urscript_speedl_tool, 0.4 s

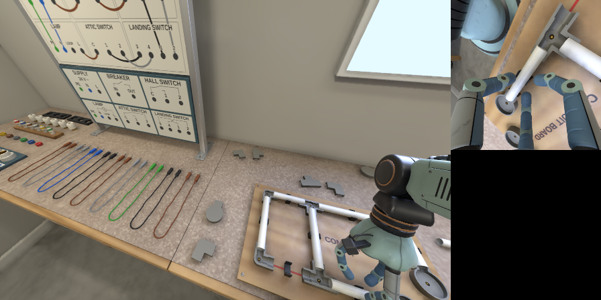R 301 434 60, -10 90 -43, 27 44 86, 32, tips 0 -27 146, 19 12 145, -19 12 145. Base. Camera 483, 0 65 76, 100 0 0

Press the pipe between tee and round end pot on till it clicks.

speedl(in_tool([-0.003, -0.068, 0.014, -0.91, 0.05, 0.03]), a=5)
rq_move(187)
set_thumb([0.000, 0.000, 0.000])
set_index([0.005, 0.004, 0.003])
set_middle([-0.005, 0.001, 0.002])
set_base([0.000, 0.000, 0.000])
